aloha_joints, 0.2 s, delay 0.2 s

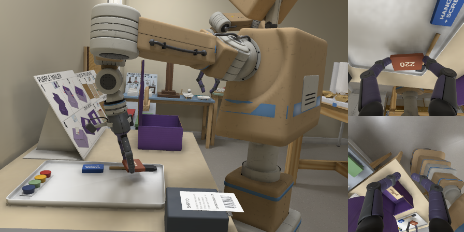R joints 137 29 -117 109 -74 35 -17, 370 -234 211, 0 0 -100, -100 -5 0, 23, tips 0 -20 146, 0 19 146. L joints 121 76 -126 125 -77 15 -77, 247 386 51, -14 -20 -97, 83 -56 0, 69, tips 0 45 146, 0 -41 146. Torso joints 442. Base. Camera -312 954 346, 58 -79 -19, -80 -60 6
[2.114, 1.323, -2.193, 2.186, -1.340, 0.256, -1.335, 0.55, 0.000, 0.045, 0.146, 0.000, -0.041, 0.146, 2.389, 0.502, -2.048, 1.904, -1.285, 0.611, -0.296, 0.18, 0.000, -0.020, 0.146, 0.000, 0.019, 0.146, 0.442, 0.000, 0.000, 0.000]

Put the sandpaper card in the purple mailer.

[2.095, 1.078, -2.064, 2.281, -1.231, 0.353, -0.699, 0.43, 0.000, 0.028, 0.144, 0.000, -0.015, 0.141, 2.389, 0.502, -2.048, 1.904, -1.285, 0.610, -0.296, 0.18, 0.000, -0.020, 0.146, 0.000, 0.020, 0.146, 0.442, 0.000, 0.000, 0.000]
